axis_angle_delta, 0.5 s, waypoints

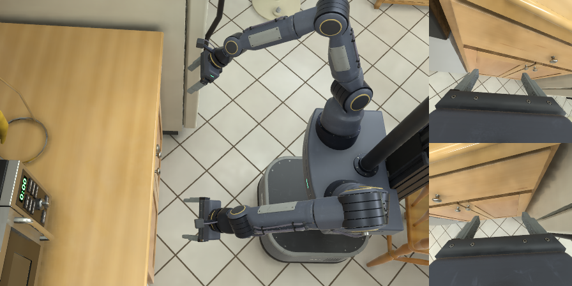R 605 -271 100, 62 11 -78, 0 -99 -14, 95. L 604 230 99, 65 -21 -73, 0 -96 28, 97. Camera 626 551 1352, -7 -42 -91, -100 0 8

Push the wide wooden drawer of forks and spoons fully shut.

right position: -0.2 0.0 0.0; rotation: 0.03 1.00 -0.08 0.2; gripper: 11.0
left position: -0.1 0.0 0.0; rotation: -0.28 0.85 -0.44 0.2; gripper: 11.0
